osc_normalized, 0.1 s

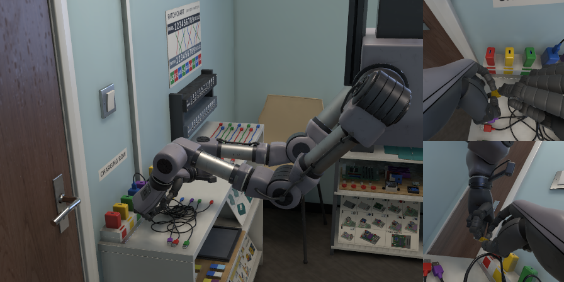R 637 95 111, 29 75 -60, 35 50 79, 7, tips 21 28 125, 22 66 125, 5 34 76, -11 32 67, -26 33 61. L 638 129 81, -8 -47 -88, -86 -42 30, 4, tips 15 -33 108, 22 -58 110, 5 -45 63, -12 -43 56, -28 -40 51. Base. Camera 103 1376 785, 26 -91 -34, -96 -26 -3

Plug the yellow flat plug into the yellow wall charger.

[0.006, 0.011, -0.011, 0.000, 0.000, 0.000, 0.86, 0.000, 0.000, 0.000, 0.000, 0.000, 0.000, 0.000, 0.000, 0.000, 0.000, 0.000, 0.000, 0.000, 0.000, 0.000, 0.000, 0.000, 0.000, 0.000, 0.000, 0.000, 1.00, 0.000, 0.000, 0.000, 0.000, 0.000, 0.000, 0.000, 0.000, 0.000, 0.000, 0.000, 0.000, 0.000, 0.000, 0.000, 0.000, 0.000, 0.000]
